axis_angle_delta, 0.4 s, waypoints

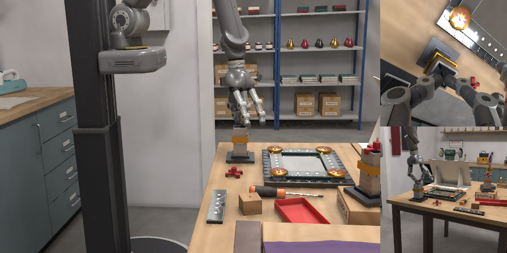R 459 -102 153, 6 -10 -99, 50 -86 12, 2, tips 0 -15 176, 30 95 176, 0 10 178, -30 99 175. Camera 454 -1508 485, -12 96 -25, 99 11 -4

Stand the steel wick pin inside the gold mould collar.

position: 0.0 0.0 0.1; rotation: 0.88 0.47 -0.01 0.8; gripper: 1.4; thumb: 0.0 -0.5 0.0; index: 0.0 1.7 -0.9; middle: 0.0 0.7 0.0; ring: 0.0 1.3 -0.8
